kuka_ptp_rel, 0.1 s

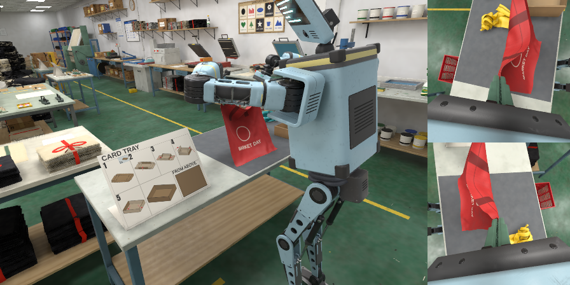R joints 100 45 -80 105 -87 69 -35, 497 -126 1121, 24 44 -86, 96 2 28, 2. L joints 108 47 -90 105 98 -63 -37, 496 132 1123, 24 -45 -86, -96 3 -28, 2. Torso joints 506. Base. Camera -513 1046 1474, 71 -58 -40, -65 -76 -5

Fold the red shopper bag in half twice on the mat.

R: PTP_REL {A1 0.17, A2 -1.57, A3 0.81, A4 -4.51, A5 0.90, A6 0.05, A7 -3.07}
R: GRIP(0.9)
L: PTP_REL {A1 -0.47, A2 -1.56, A3 1.13, A4 -4.36, A5 0.79, A6 0.04, A7 -2.96}
L: GRIP(0.0)
